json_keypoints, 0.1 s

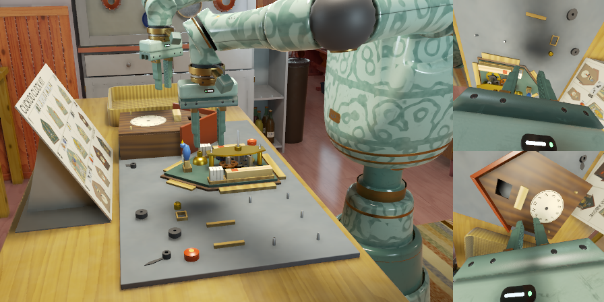R 539 -249 175, 0 0 -100, 83 56 0, 21. L 485 140 148, -1 0 -100, 100 -3 -1, 37. Base. Camera 641 1027 475, -20 -91 -36, -98 21 -1
{"right": {"points": [539.0, -249.2, 294.7, 522.1, -260.8, 174.6, 556.3, -237.4, 174.7]}, "left": {"points": [486.1, 140.1, 268.0, 513.7, 139.5, 147.8, 457.1, 141.2, 148.2]}, "base": [0.0, 0.0, 0.000]}

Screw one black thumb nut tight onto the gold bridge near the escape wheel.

{"right": {"points": [538.9, -249.2, 294.6, 522.0, -260.8, 174.6, 556.2, -237.5, 174.7]}, "left": {"points": [510.5, 176.0, 257.3, 539.4, 180.4, 137.3, 481.4, 172.5, 137.4]}, "base": [0.0, 0.1, 0.000]}
